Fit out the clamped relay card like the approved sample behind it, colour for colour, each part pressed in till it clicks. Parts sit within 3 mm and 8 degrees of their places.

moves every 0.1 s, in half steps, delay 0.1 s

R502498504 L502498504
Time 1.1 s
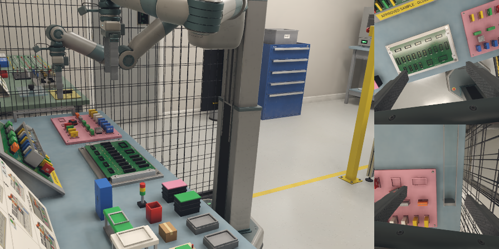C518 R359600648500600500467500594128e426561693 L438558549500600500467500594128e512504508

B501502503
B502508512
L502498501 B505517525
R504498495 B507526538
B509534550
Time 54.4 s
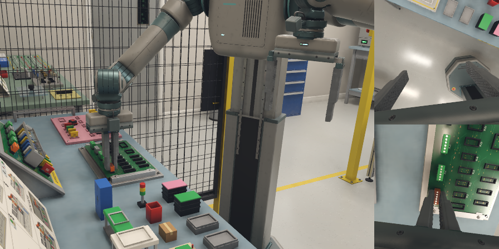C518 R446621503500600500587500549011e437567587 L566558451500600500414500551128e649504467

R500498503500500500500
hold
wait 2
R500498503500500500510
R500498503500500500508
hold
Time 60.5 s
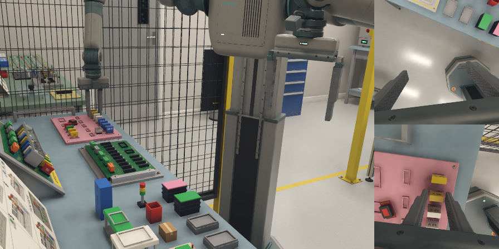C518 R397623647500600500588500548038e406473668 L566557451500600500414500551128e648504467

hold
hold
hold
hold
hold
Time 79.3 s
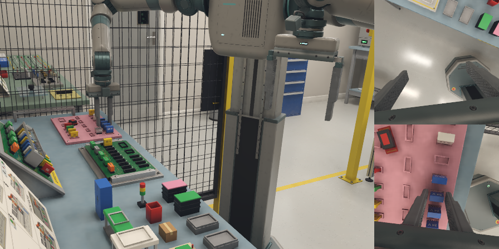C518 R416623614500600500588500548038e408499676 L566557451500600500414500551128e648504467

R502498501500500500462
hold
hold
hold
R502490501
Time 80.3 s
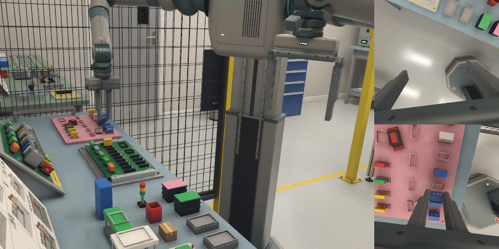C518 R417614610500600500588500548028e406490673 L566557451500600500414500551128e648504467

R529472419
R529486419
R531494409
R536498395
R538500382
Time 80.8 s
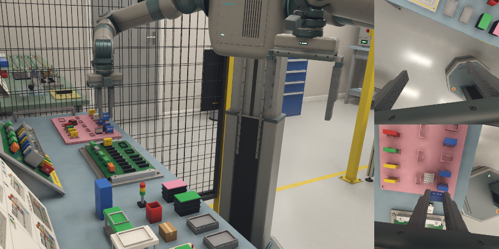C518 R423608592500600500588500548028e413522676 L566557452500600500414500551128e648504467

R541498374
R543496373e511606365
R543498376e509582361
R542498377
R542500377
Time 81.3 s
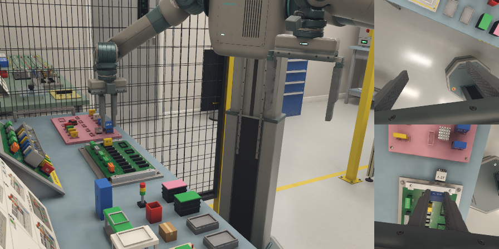C518 R431609564500600501588500548028e416551650 L566558451500600500414500551128e648504467

R540508381
R538522389
R528538424497498500500
R515546459
R504536491
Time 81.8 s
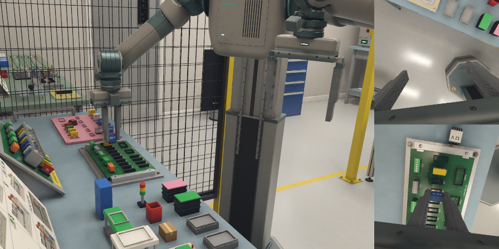C518 R439613541500600501587500548028e422563623 L566558451500600500414500551128e648504467

hold
hold
hold
hold
R500504500
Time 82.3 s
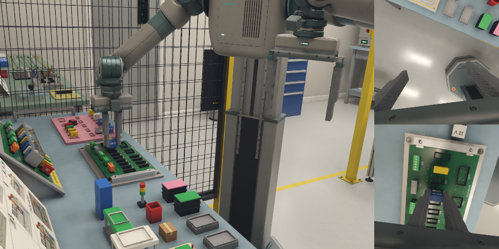C518 R439617541500600500587500549028e424565623 L566557451500600500414500551128e649504467

R500510500500502500500
R500518503
R501524506
R501530508
R501538508
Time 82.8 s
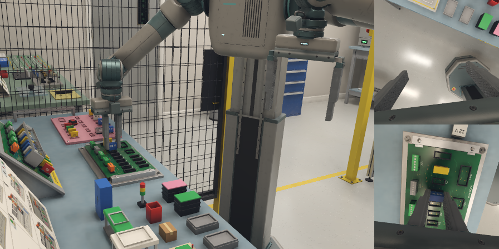C518 R439619540500600499588501548028e425565623 L566557451500600500414500551128e649504467

R500540510503500500500
R501528508
R501512506e500500497
R502496501e495494494
R500492500e495494494
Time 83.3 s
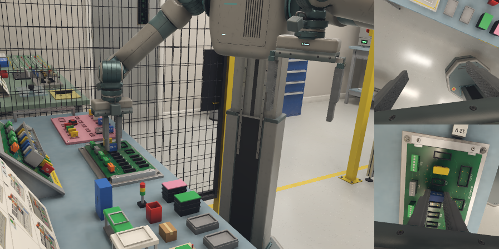C518 R439620541499600500588500548028e425566623 L566558451500600500414500551128e648504467

hold
hold
hold
hold
R500498503500500500500
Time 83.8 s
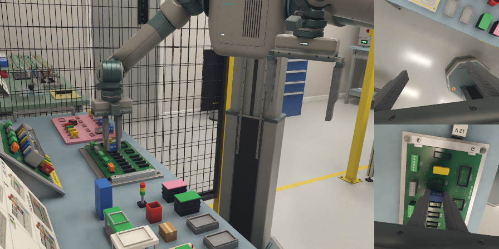C518 R439620541499600500588500548028e425565623 L566557451500600500414500551128e649504467

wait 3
R502498501500500500510
R502498501500500500508
R500496503
R499476509
R493450517
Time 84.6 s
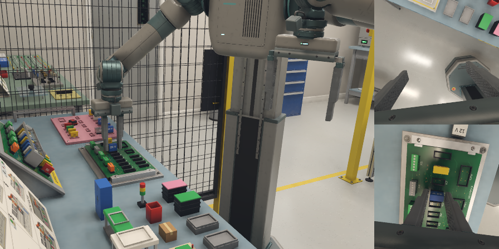C518 R440620541499600500588500548036e425565623 L566558451500600500414500551128e649504467

R480446548
R466460584
R456482616
R452492628501500498503
R451498630e470424634
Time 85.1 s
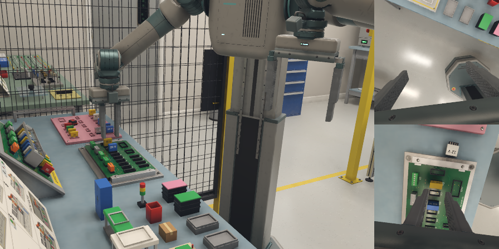C518 R435612552499600500588501548036e420559635 L566558451500600500414500551128e649504467

R450498627
R449498626
R450498627
R452500628
R452498628
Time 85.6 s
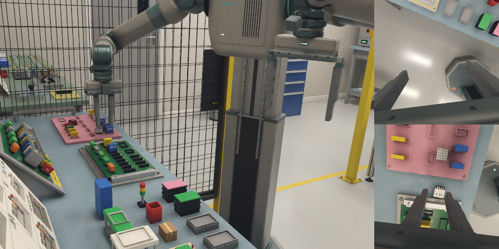C518 R423612580500600500588500548039e414539664 L566558451500600500414500551128e648504467

R453498619
R457496610
R459498604e465284480
R457496610e472294457
R454496618
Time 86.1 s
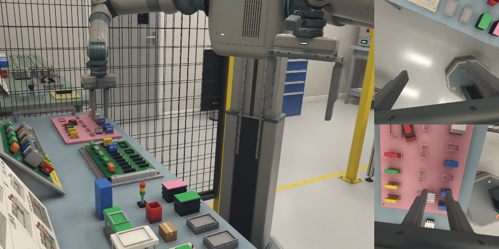C518 R413612605500600501588500548039e408498676 L566557452500600500414500551128e648504467

R451494625498502499500
R452496628
R451496630
R450498627e502442470
R453502624e497460466
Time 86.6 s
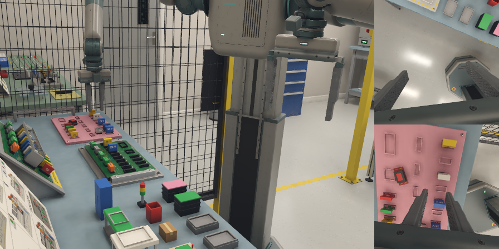C518 R403612632501600500588500548039e407467667 L566557451500600500414500551128e648504467

R458508613e497484480
R466518591e499510504
R477522562500500503500e502522521
R488516533e502520518
Re500510507
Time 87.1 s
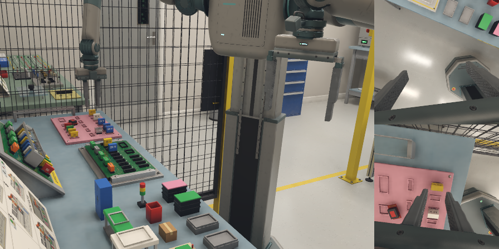C518 R394615654500600500588500547039e407464665 L566558451500600500414500551128e648504467

hold
hold
hold
hold
hold
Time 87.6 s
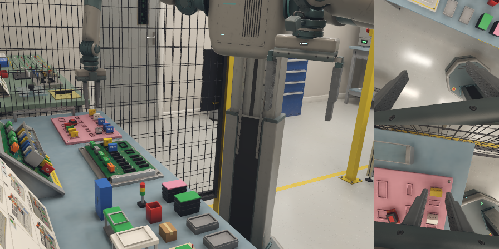C518 R393616655500600500588500548039e407465666 L566558451500600500414500551128e648504467

hold
R504498501
hold
hold
hold
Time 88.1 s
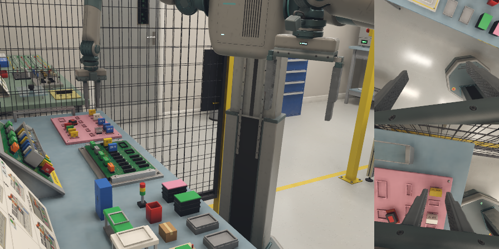C518 R393616656500600500588500548039e407465666 L566557452500600500414500551128e648504467

R502514501
R500530500
R500538500
R500532500
R502522501500500500500
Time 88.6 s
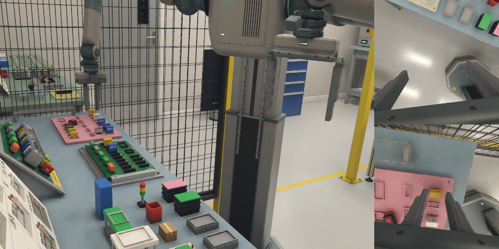C518 R393620655500600500588500548039e406469667 L566557451500600500414500551128e648504467

hold
hold
hold
R502498501500500500461
hold
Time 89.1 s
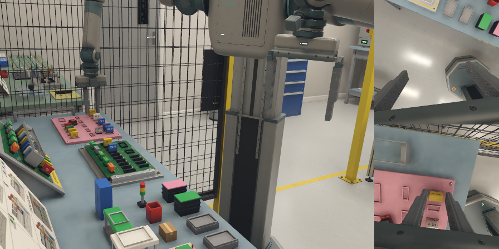C518 R393623655500600500588500548039e406472669 L566557451500600500414500551128e648504467

hold
hold
R502494501
R503470500
R505444494
R517424463e502426457
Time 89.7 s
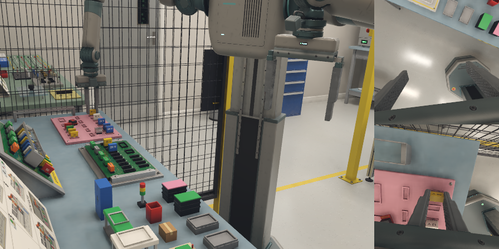C518 R393622655500600500588500548028e406471668 L566557452500600500414500551128e648504467

R534426429
R549446398
R555470379
R556486375
R553494375
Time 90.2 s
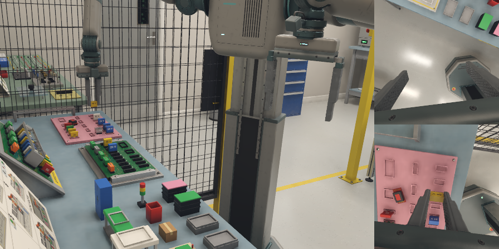C518 R399609640500600501588500548028e407460664 L566558451500600500414500551128e648504467

R554498374498498499500e489582522
R554500374e488604526
R549498385e494622533
R543498400e503650544
R538498414e521682550
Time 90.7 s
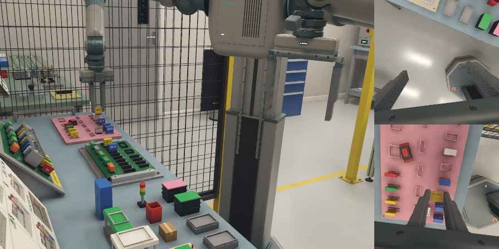C518 R410608613501600501587499548028e406478670 L566557451500600500414500551128e648504467

R537498418e530702537
R537498418e533702509
R540498410
R546500395
R551498382
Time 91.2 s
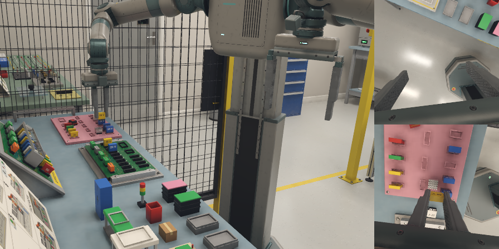C518 R418608594501600500588499548028e411517675 L566557452500600500414500551128e648504467

R554498374
R554498371
R555498372
R555498372
R554498374
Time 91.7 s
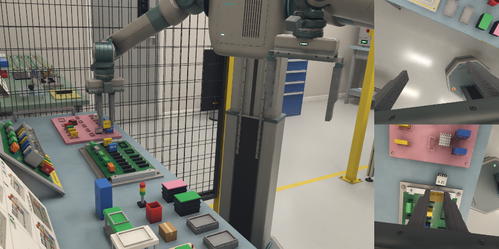C518 R429608567501600500588499548028e416550650 L566558451500600500414500551128e648504467

R553500375
R554510378
R548522389
R532540425e530526425
R517546463
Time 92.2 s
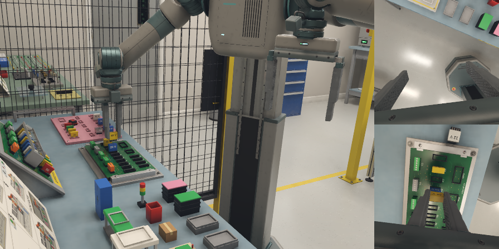C518 R441610540501600501588499548028e423564620 L566558451500600500414500551128e648504467

R506536492
hold
hold
hold
R499498502
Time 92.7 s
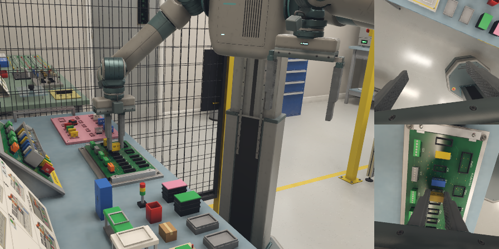C518 R443617535500600500588500548028e426566616 L566557452500600500414500551128e649504467

hold
hold
R498498503
hold
hold
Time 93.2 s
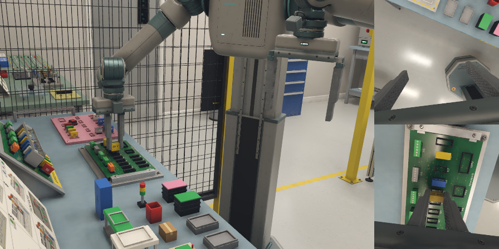C518 R443617535500600500588500548028e426566617 L566558451500600500414500551128e649504467

hold
R500506503
R499512504
R501520506
R501524506
R501530506
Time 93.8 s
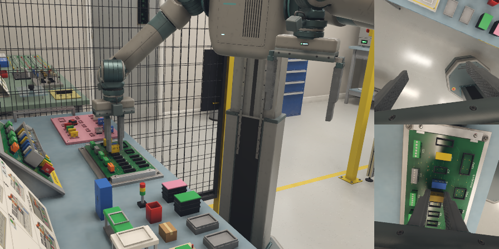C518 R443619535500600500588500548028e426566617 L566557451500600500414500551128e649504467

R500540510
R500544510502498501500
R500540510
R500522507
R500504503
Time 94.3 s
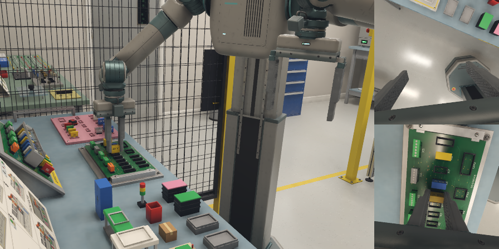C518 R443620535499600499587501549028e427567618 L567558451500600500414500551128e648504467

R499490502
hold
hold
hold
hold
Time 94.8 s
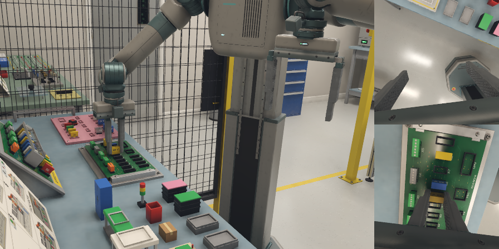C518 R443620535500600500587500549028e427567618 L566558451500600500414500551128e649504467

R500498503500500500500
hold
hold
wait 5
R500498503500500500510
R500498503500500500508
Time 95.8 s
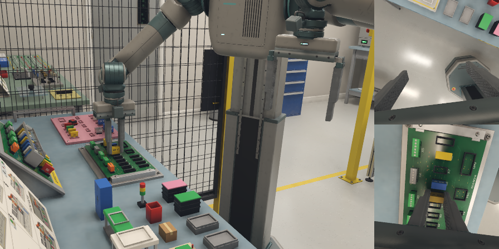C518 R443620535500600500587500549028e427567618 L566558451500600500414500551128e649504467

hold
R498482506
R495454511
R486442537
R476454571
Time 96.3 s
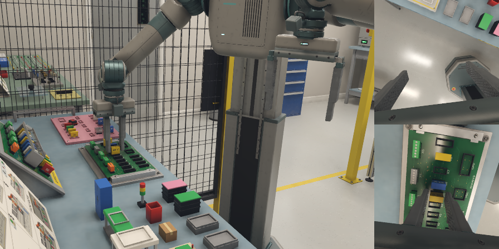C518 R442618535500600500587500549036e426567618 L566558451500600500414500551128e649504467

R464476605
R458490620501500498503
R458496623e468446623
R456498622
R458498620502502501500
